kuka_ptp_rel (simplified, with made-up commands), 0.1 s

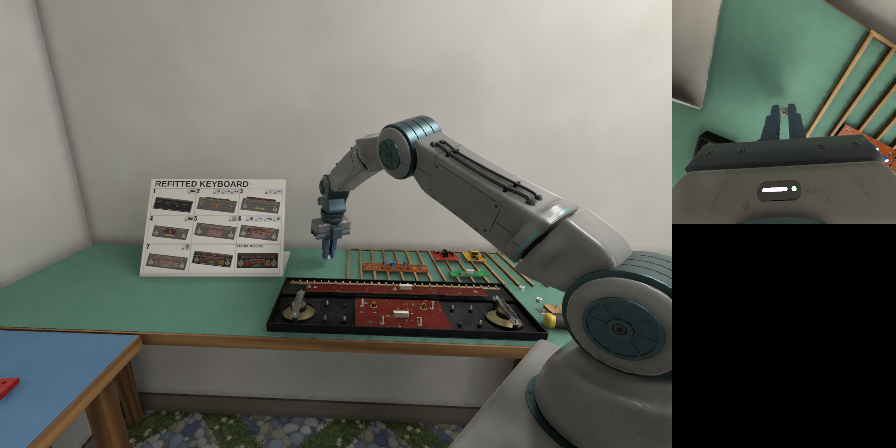R joints 4 61 -15 59 16 52 -6, 760 -137 47, 18 -4 -98, -23 -97 0, 11. Torso joints 494. Base. Camera 45 465 445, 71 -63 -30, -66 -75 1

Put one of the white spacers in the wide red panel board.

PTP_REL {A1 -0.58, A2 -4.33, A3 0.76, A4 7.43, A5 -0.43, A6 -3.09, A7 -2.56}
GRIP(0.0)
